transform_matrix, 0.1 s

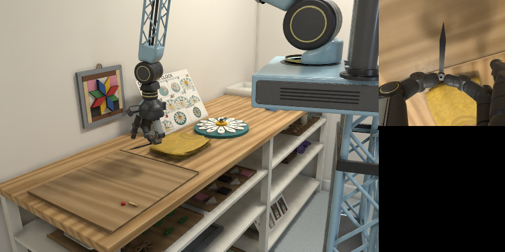R 625 -73 104, 4 -2 -100, 84 -54 4, 8, tips 0 -18 158, 30 102 174, 0 13 160, -30 99 175. Base. Camera 4 1023 583, 37 -87 -32, -93 -38 -3
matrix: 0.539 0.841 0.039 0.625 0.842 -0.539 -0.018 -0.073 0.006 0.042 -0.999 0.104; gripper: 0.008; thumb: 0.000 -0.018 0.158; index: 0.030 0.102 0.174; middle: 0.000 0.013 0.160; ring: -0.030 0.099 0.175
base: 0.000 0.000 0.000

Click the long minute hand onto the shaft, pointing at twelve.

matrix: 0.666 0.745 0.026 0.609 0.746 -0.666 -0.025 -0.136 -0.002 0.036 -0.999 0.105; gripper: 0.000; thumb: 0.000 -0.011 0.155; index: 0.030 0.099 0.175; middle: 0.000 0.003 0.155; ring: -0.030 0.097 0.175
